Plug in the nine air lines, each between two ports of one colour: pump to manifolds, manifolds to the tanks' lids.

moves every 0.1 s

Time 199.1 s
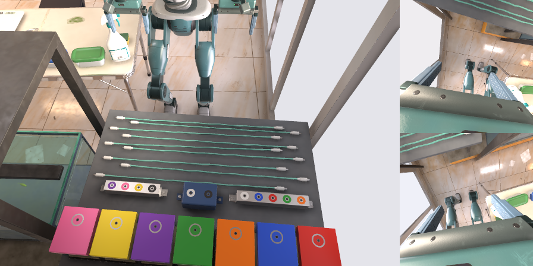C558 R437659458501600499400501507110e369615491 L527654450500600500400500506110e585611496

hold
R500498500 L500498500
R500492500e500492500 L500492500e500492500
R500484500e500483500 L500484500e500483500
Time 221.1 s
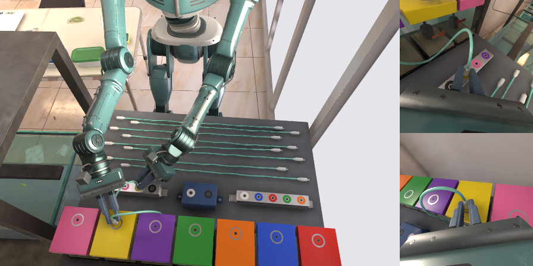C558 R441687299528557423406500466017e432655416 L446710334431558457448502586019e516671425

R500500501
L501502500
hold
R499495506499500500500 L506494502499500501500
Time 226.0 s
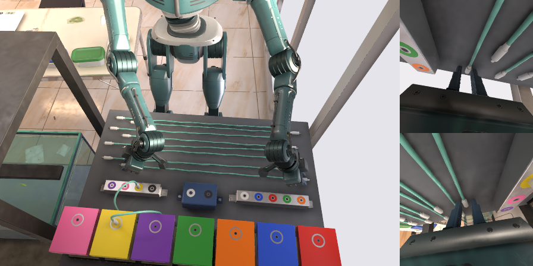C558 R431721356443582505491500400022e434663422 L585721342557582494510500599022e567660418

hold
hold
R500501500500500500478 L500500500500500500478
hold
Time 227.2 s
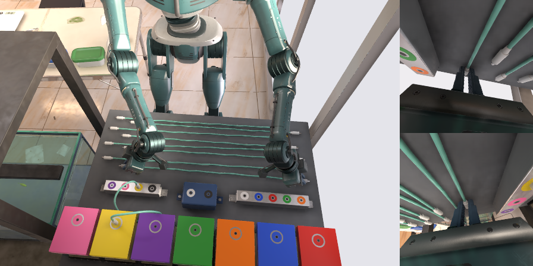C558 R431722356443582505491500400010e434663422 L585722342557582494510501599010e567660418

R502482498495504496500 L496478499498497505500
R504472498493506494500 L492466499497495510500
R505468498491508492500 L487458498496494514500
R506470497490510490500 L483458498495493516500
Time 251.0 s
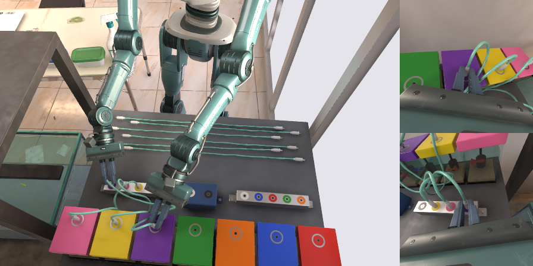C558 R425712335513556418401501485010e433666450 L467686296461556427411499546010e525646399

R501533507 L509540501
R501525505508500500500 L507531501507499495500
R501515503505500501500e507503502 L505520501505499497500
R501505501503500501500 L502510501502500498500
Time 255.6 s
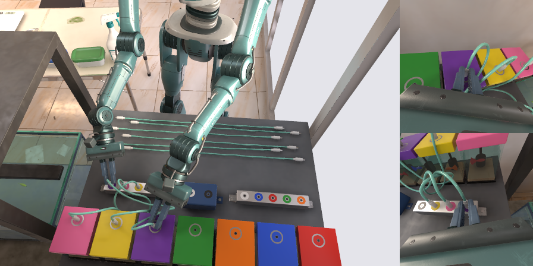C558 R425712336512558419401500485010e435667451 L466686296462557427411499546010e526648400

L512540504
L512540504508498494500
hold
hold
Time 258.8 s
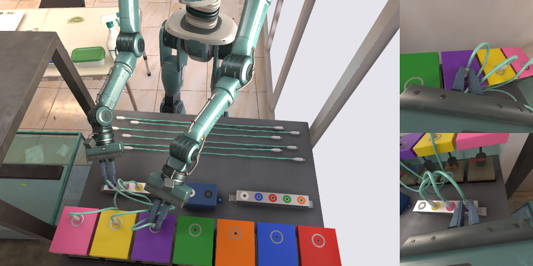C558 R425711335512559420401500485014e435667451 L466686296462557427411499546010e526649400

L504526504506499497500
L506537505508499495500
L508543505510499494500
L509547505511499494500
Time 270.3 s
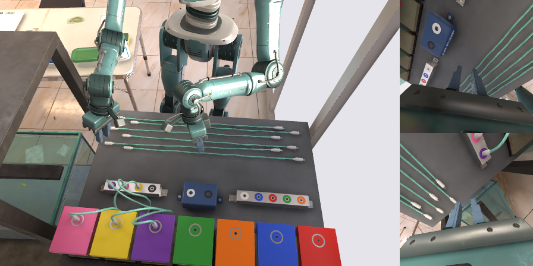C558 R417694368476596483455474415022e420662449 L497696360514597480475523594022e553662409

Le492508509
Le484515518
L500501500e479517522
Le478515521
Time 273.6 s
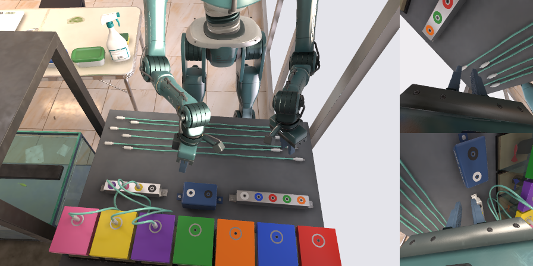C558 R482697344478595480488477404022e460665419 L570699359525596489453522585022e589670429

R458517530507500510500 L511515504509514490500
R458517530508500510500 L511514504508514489500
R458517530508500510500 L512514505508514489500
R458517530507500510500 L511515505508513490500
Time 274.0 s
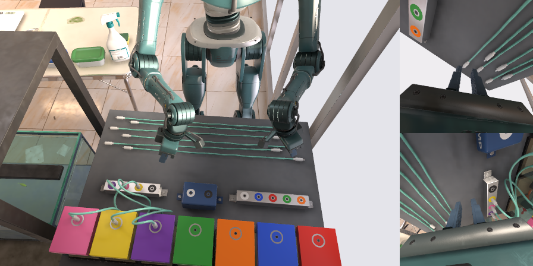C558 R464704356464593490490485402022e449668427 L574705361538592494475517595022e592669428

R458517531507500510500 L512515504508513490500
R458517531508500510500 L511515503508514489500
R459517529508500510500 L510515503508514489500
R462517527507500510500 L509516503507513490500
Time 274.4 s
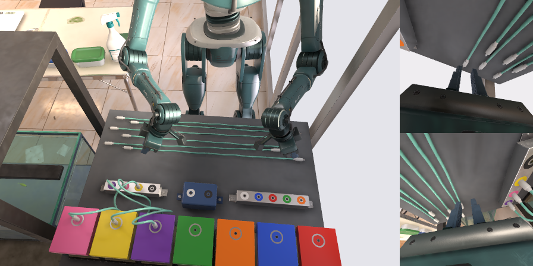C558 R446711369451587499492494400022e438669435 L579711363551586496496507600022e594668427

R471516521506500508500 L507514502506510493500
R483513513504500506500 L504511502504507495500
R491508506 L502506500
R496504503501501502500 L501504501501502499500
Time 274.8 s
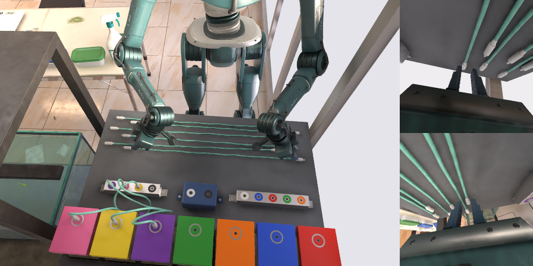C558 R437716375443582504493499400022e434669440 L581716364557582495507500600022e595667427

R499501501
hold
hold
hold
Le494504504
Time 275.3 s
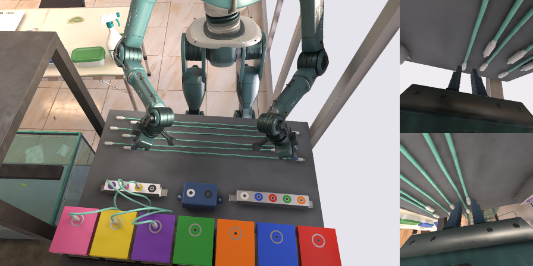C558 R437716375443582505492500400022e434669439 L581717364557582495508500600022e595667427

L500500499e488507508
Le485509510
L500500500e488507508
Le494503504
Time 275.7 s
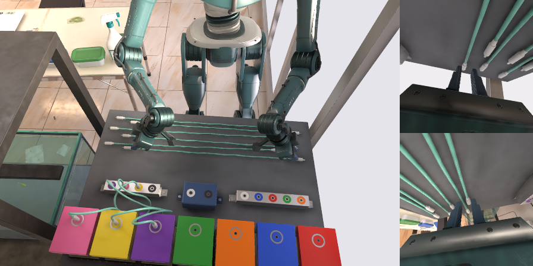C558 R437716375443582505492500400022e434669439 L581717364557582496508500600022e590671430

hold
hold
hold
R489504498 L505502497
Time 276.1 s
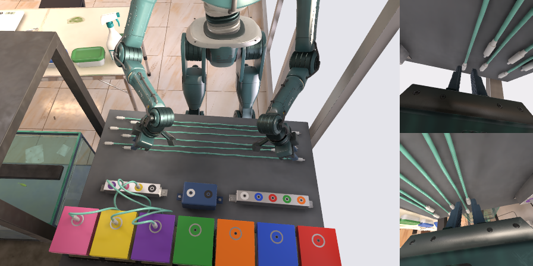C558 R437717375443582504492500400022e434669439 L581717364557582495508500600022e589671431

R480508497500501500500 L510503495
R481509498 L509504495
R490508499 L505505497
R496505496 L503508497
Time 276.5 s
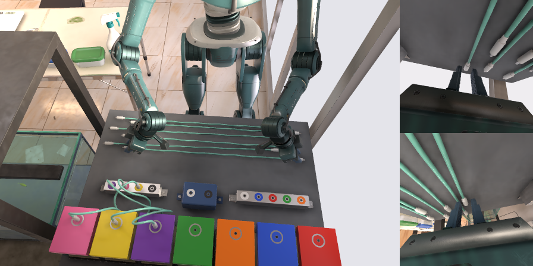C558 R430720374443582505491500400022e432668440 L585719362557582495508500600022e591670430

R498502493 L503510496
R500503494 L502510497
R500505497 L501508498
R500506500 L500505499
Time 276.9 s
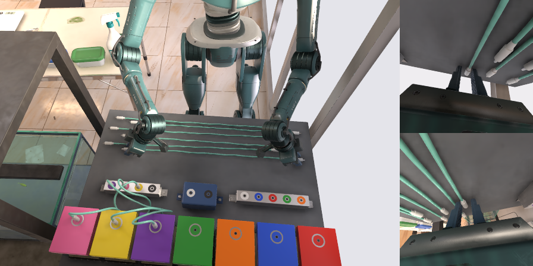C558 R430721372443582505491500400022e433668438 L585722361557582496508500600023e590670430

R500504500
L500503500500500500500
hold
hold
R500503500500500499478 L500503500500500500478
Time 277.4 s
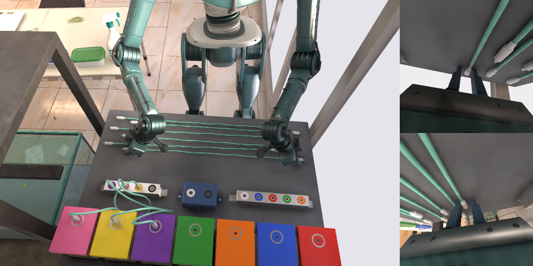C558 R430722372442582505491500400022e433668438 L585722361558582496508500600022e590670429

hold
R500503498
hold
hold
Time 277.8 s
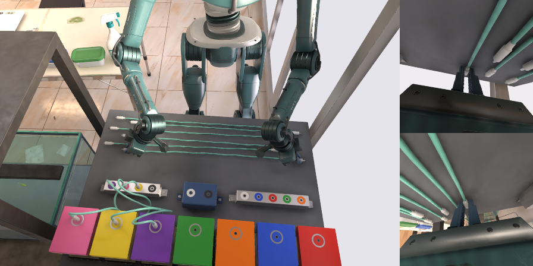C558 R430722372443582505491500400010e433668438 L585722361558581496508499600010e589670429

hold
R501497498499501498500 L499496498498499503500
R502485497496503496500 L497485497496496506500
R505471494494505493500 L496473495493493508500
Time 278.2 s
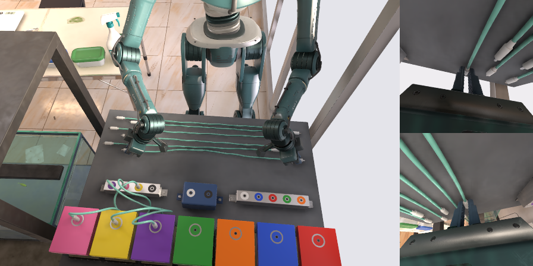C558 R431721372444583505490499401010e432668439 L585721361556583495507501600010e591670430

R507463489492507490500 L494468493492491510500
R510461482491509488500e503498491 L493470488491490512500
R511464476490509488500e508498486 L492475484490489513500
R514468473490509488500 L492478483490489513500
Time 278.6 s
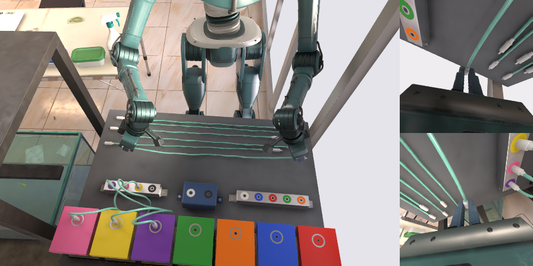C558 R434706366458591500478490403010e433667436 L582708357543590491492514599010e591669429

R517471472490509488500 L492479482490489513500
R520474473490509488500 L493481481490489513500
R524477474489509488500 L493481481490489513500
R527479475489508488500 L493481482490489513500
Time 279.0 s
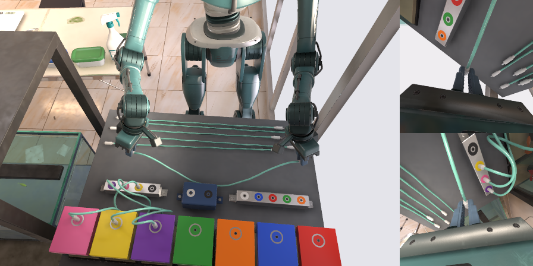C558 R443693354476596489461480410010e439666428 L579699348526595482470525592010e588668426

R531481476490508488500 L494480481490489513500
R534483476490509488500 L495481481490489513500
R539486476490509488500 L496482481490489513500
R540487477489508488500 L498483482490489512500
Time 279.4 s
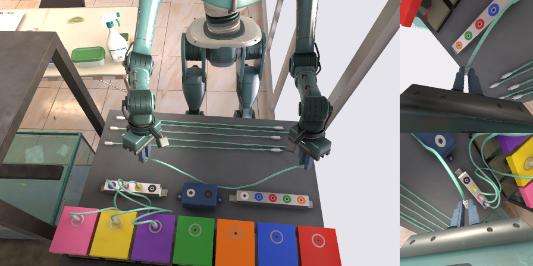C558 R458686344491597478446476419010e448665422 L577691340512595471450531581010e586667424

R541487477489508488500 L498482481490490513500
R541487477490509487500 L499482481490490513500
R541487477490509487500 L501483481490489513500
R540487477489509488500 L501485482490489513500
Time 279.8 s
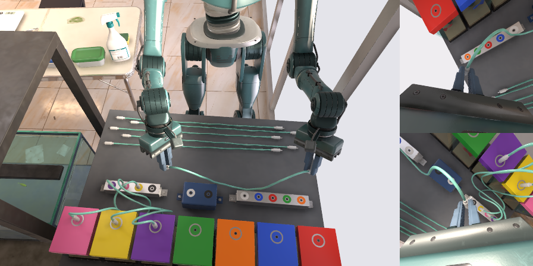C558 R473681336503594466434476429010e459665419 L577684333502592460435531570010e584666423

R540487477489509488500 L501485482489489513500
R540487477490508488500 L501487483489489512500
R540488475490508487500 L501490484490489512500
R539489472489509487500 L501495486490489513500
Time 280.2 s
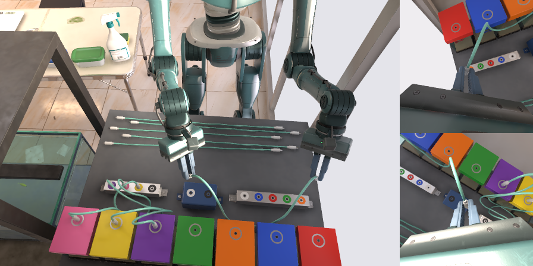C558 R492676325515585450420480443010e470664417 L577678325493583445418526551010e581666423

R537491470489509488500 L502499487490489513500
R536493468490508488500 L502503490490489513500
R535495465490508488500 L502508492490490513500e487509514
R533497461489509488500 L502518497490490513500
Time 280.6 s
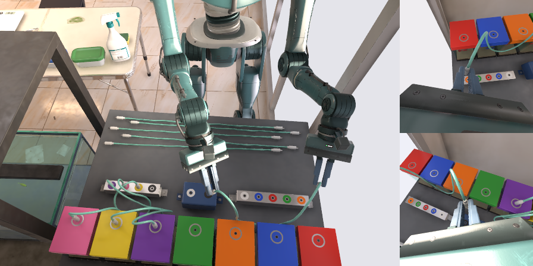C558 R508673312522574436411488456010e480660414 L578679320488572432407516534010e577669427

R533498459489509488500e514483486 L502529501490489512500
R529504459490508488500e510479484 L502538504490489512500
R523513461491507490500e510477483 L501545506491491510500
R515520471494506493500 L501543505494494508500
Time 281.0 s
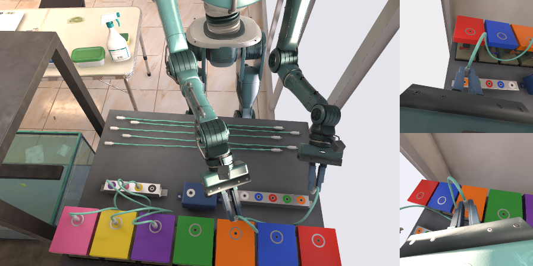C558 R521675295525560424405498468010e486651408 L579694322487560421402503518010e572674438

R508521487497503497500 L501533503497497504500
R501517497 L502520500
R499511500 L500511500
R499505499500500500500 L499504500
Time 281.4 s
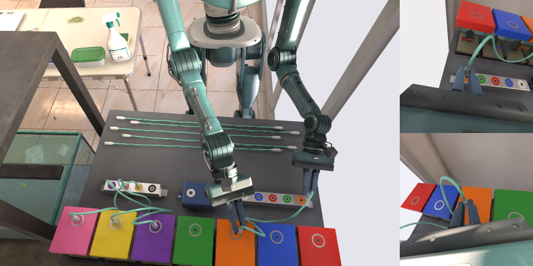C558 R523681292524558422405500470010e487649406 L579704322488557419401500515010e573676441

hold
R499500500 L500500500
hold
hold
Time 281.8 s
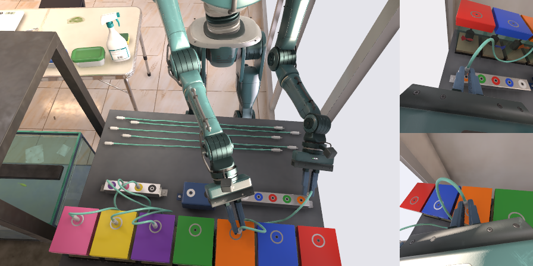C558 R523682292524558422405500470010e487649406 L579705322488557419401500515010e573676441

hold
hold
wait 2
R497504501 L496505499
R495507501 L493509499500500501500
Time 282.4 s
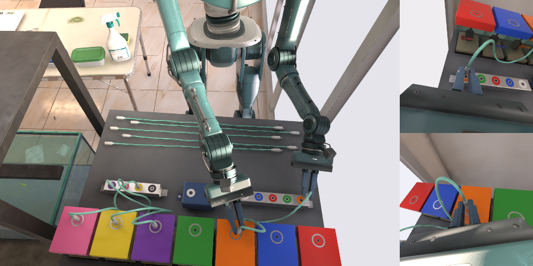C558 R522683292524558422405500470010e487649406 L578706322487557419401500515010e573676441

R496509501500500501500 L494510499
R499508500 L498508500
R500507500 L500507500
R500506500 L500507500
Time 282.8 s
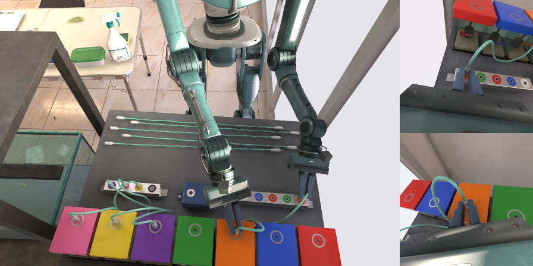C558 R522686292524558422405499470010e486649406 L577709322487557419401499515010e572676441

R500508501 L500508500501500500500
R499512501502500500500 L500511501502500500500
R499517501 L500515501503500500500
R498522502505500501500 L500520502504501500500
